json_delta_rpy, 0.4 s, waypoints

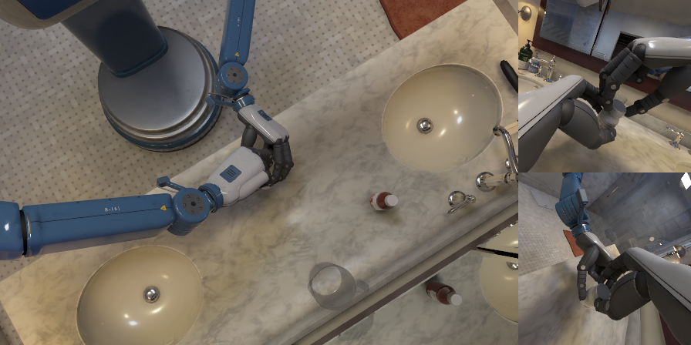R 695 141 203, 24 26 -94, -39 91 15, 34, tips 21 38 176, 34 92 178, 9 93 177, -14 61 79, -31 59 72. L 705 160 152, 74 -54 -41, -67 -66 -34, 42, tips 21 -33 176, 33 -96 178, 8 -97 177, -14 -61 79, -31 -59 72. Camera 780 104 1247, -8 5 -100, 52 85 0

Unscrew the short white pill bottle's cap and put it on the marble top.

{"right": {"position": {"x": 0.1, "y": 0.9, "z": 2.6}, "rotation": {"roll": -11.7, "pitch": -5.7, "yaw": 38.0}, "grip": 0.13, "thumb": {"thumb_x": 0.9, "thumb_y": 27.8, "thumb_z": -8.2}, "index": {"index_x": -2.4, "index_y": -13.9, "index_z": -3.9}, "middle": {"middle_x": -0.4, "middle_y": -13.4, "middle_z": -4.7}, "ring": {"ring_x": -0.3, "ring_y": -0.1, "ring_z": 0.2}, "little": {"little_x": 0.7, "little_y": -0.2, "little_z": 0.4}}, "left": {"position": {"x": 0.3, "y": 0.0, "z": -0.1}, "rotation": {"roll": 1.2, "pitch": 1.7, "yaw": -6.2}, "grip": 0.20, "thumb": {"thumb_x": 0.6, "thumb_y": -31.2, "thumb_z": -8.7}, "index": {"index_x": -1.7, "index_y": 14.5, "index_z": -3.9}, "middle": {"middle_x": -0.2, "middle_y": 13.5, "middle_z": -4.6}, "ring": {"ring_x": -0.5, "ring_y": 0.3, "ring_z": 0.3}, "little": {"little_x": 0.7, "little_y": 0.6, "little_z": 0.6}}}
